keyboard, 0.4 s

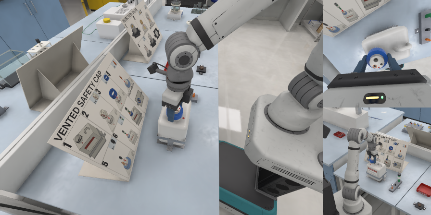R 47 403 330, 1 100 0, 48 0 88, 57. Base. Camera 582, 0 76 65, 100 0 0

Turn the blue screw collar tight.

> e16 x5
